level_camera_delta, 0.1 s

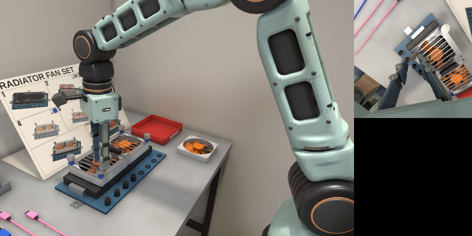R -159 381 549, 1 100 0, -59 1 81, 29. Base. Camera 505, 4 42 91, 100 -9 0

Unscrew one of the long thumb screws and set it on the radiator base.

R498499500500501501500
